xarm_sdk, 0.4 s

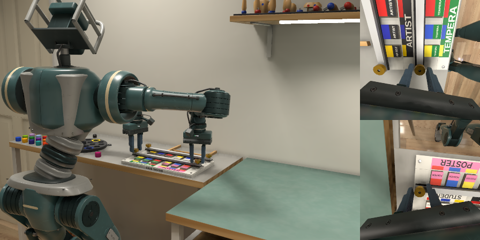R 346 -383 52, 0 -1 -100, -19 98 0, 33. L 391 -71 53, 0 0 -100, -94 35 0, 33. Base. Camera -1063 -906 514, 90 39 -19, 39 -92 1
right.set_servo_cartesian([346.5, -383.2, 51.8, -179.7, -0.1, -168.8])
right.set_gripper_position(258)
left.set_servo_cartesian([391.3, -71.0, 53.4, 179.9, 0.2, -110.4])
left.set_gripper_position(258)
base.move(0.0, 0.0, 0.0)

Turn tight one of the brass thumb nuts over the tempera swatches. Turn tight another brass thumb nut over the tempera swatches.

right.set_servo_cartesian([348.9, -384.1, 52.8, -180.0, -0.3, -116.3])
left.set_servo_cartesian([391.5, -70.4, 53.6, 180.0, 0.1, -57.9])
base.move(0.1, -0.2, 0.0)
